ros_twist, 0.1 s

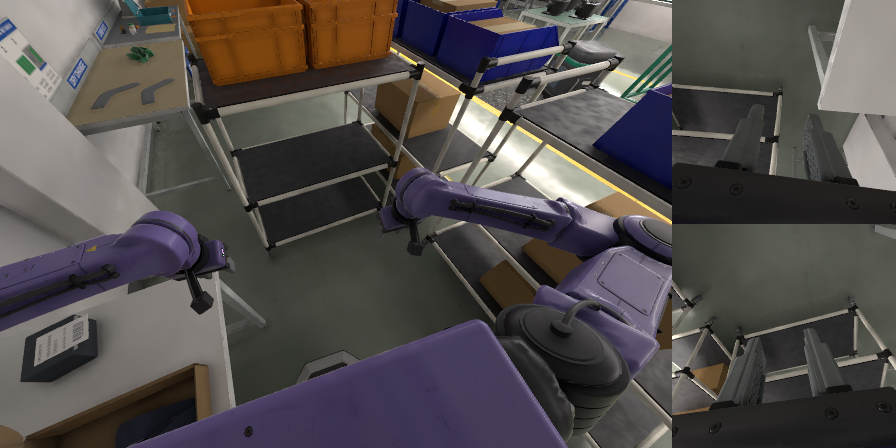R 406 -260 232, 26 0 -97, 0 100 0, 40. L 405 170 262, 26 0 -97, 0 100 0, 40. Base. Head -17 54. Camera 121 -21 740, 56 -17 -81, -30 -96 0

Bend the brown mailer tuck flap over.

right_twist: {linear: {x: 0.000, y: 0.000, z: 0.000}, angular: {x: 0.00, y: 0.00, z: 0.00}}
right_gripper: {position: 0.040}
left_twist: {linear: {x: 0.000, y: 0.000, z: 0.000}, angular: {x: 0.00, y: 0.00, z: 0.00}}
left_gripper: {position: 0.040}
cmd_vel: {linear: {x: 0.219, y: 0.000}, angular: {z: 0.00}}
head: {pan: 0.00, tilt: 0.00}
